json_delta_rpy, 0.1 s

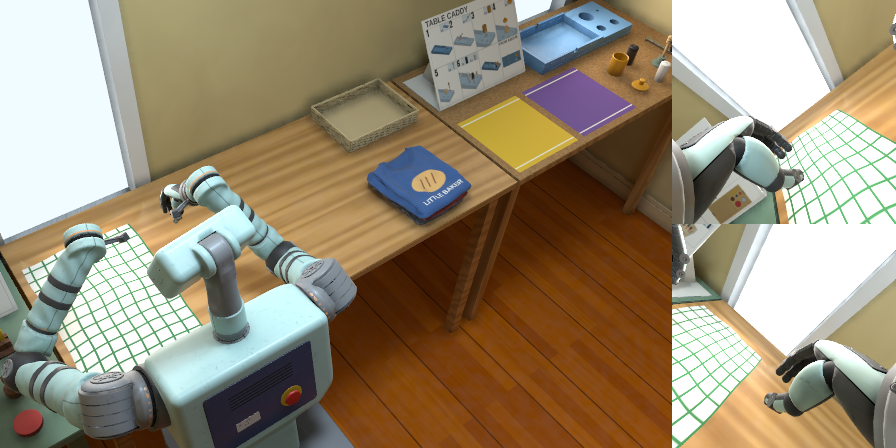R 553 -106 194, 10 16 -98, 99 7 11, 26, tips 13 20 104, 18 59 105, 3 59 106. L 544 104 192, 11 -15 -98, -99 -7 -10, 26, tips 13 -20 104, 18 -58 105, 3 -58 105. Base. Camera -623 351 1491, 52 -44 -73, -59 -80 6

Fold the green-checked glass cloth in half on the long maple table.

{"base": {"forward": 4.9, "left": 12.2, "turn_left": 0.0}}
